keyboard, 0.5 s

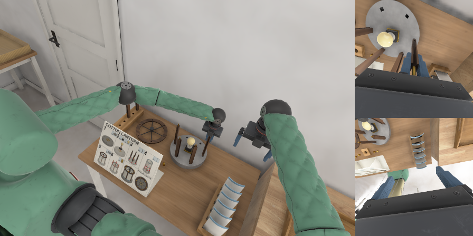R 358 632 449, 0 100 0, 87 0 -50, 110. L 310 988 768, 0 100 0, 90 0 -44, 15. Base. Camera 1981, 8 73 68, 99 -11 0

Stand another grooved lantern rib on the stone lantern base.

L> d1 f11 s1 x15
